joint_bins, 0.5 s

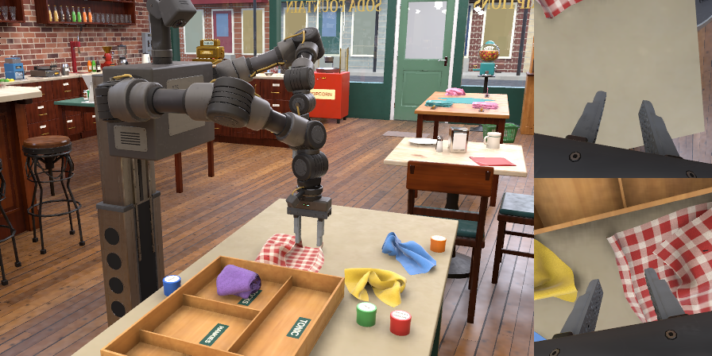R joints 95 11 -121 76 -62 12 65, 593 -148 114, 0 0 -100, -100 -1 0, 50. L joints 116 28 -122 123 -62 9 -118, 442 208 227, -1 0 -100, -87 49 1, 40. Torso joints 793. Base. Camera 1024 -1427 657, -38 88 -26, 92 40 0

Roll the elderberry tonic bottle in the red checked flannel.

129 128 128 130 128 128 129 116 128 128 129 128 128 129 129 92 112 128 128 128
